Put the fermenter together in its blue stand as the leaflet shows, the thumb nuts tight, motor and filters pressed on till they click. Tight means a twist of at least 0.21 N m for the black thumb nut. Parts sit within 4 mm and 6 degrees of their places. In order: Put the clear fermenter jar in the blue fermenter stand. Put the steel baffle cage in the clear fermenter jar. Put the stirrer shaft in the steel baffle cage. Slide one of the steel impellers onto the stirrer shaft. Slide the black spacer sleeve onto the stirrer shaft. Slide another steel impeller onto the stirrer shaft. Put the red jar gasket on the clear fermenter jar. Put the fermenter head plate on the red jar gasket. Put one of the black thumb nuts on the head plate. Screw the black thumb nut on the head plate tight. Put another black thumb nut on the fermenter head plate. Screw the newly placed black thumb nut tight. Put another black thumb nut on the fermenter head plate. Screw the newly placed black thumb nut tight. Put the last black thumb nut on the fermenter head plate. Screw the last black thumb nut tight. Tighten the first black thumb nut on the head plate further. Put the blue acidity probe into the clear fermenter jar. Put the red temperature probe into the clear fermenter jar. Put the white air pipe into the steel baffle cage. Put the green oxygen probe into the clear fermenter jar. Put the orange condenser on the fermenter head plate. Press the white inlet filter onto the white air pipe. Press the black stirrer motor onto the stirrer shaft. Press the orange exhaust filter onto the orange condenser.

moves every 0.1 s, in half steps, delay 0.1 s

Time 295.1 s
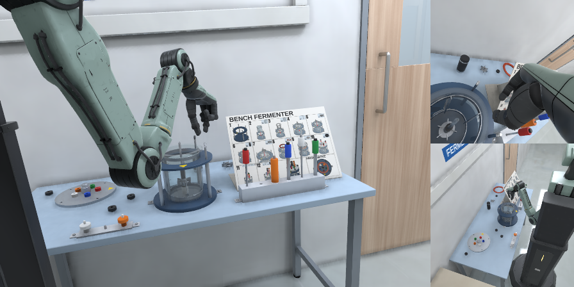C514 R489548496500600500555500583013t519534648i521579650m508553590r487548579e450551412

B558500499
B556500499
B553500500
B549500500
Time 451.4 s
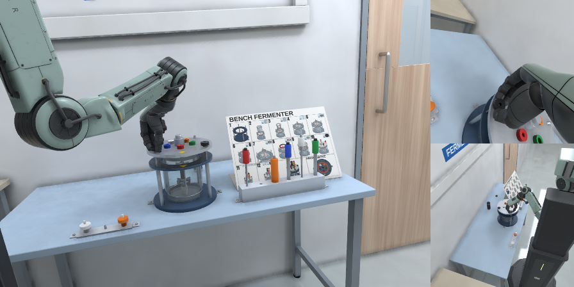C514 R448554474498600504441496581018t519535648i531575650m508572650r486552567e424517382

hold
hold
Rt503518495i499490497m500491496
Rt501506499i500497499m500497499
Rt500499500i500501500m500501500
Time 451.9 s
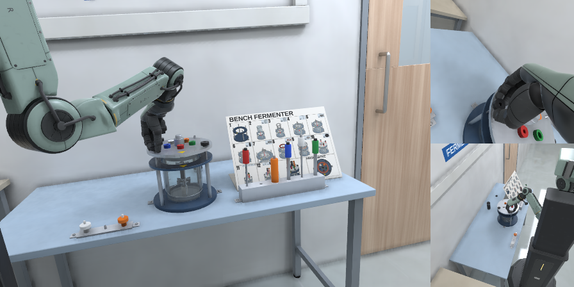C514 R448554474498600505446495584020t519534649i531575650m508572651r486552567e422517380

hold
Ri499501500m500501500
Rt500500499m500501500
Rt500498500i500503500m500503500
R500500500t500494500i500507500m500509500r500499504
Rt500490500i500510500m500512499r501497507
Rt501490500i500511500m500513499r501497508
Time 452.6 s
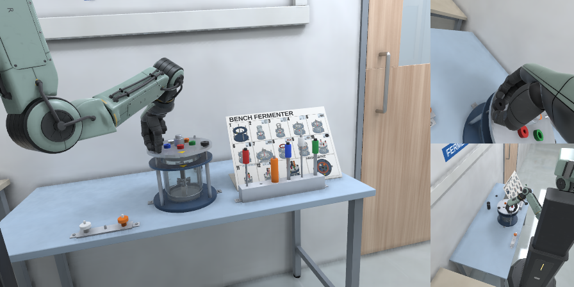C514 R448554474498600505446495584028t519531648i531579650m508577651r486551568e422517380

Rt501493500m500509500r500498508
Rt501497500m500505500
hold
Rr500500502
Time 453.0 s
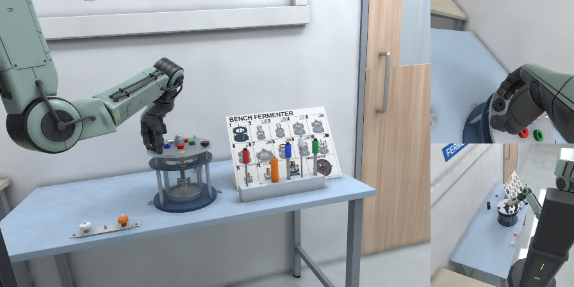C514 R448554474498600505446495584049t519521648i531590650m508590650r486548578e422517380

hold
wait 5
R499500502498500499500
R491502511495500497500
R479504520491500495500
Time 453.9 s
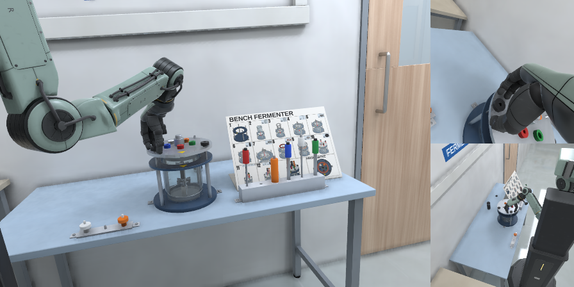C514 R447554474498600504446496584050t520521648i531590650m508591650r486548580e422517380

R461502517
R451500513t500501500
R458500529
R478500547t500509500
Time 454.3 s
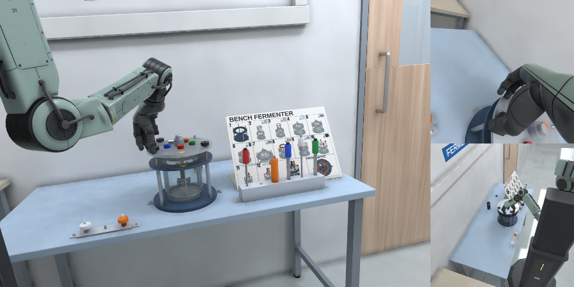C514 R439555478500600500446500584057t520514649i531590650m508591650r486548580e421517381

R513498551t498511500
R542500540t495508500
R554500506t493503500
R549500470t494498500
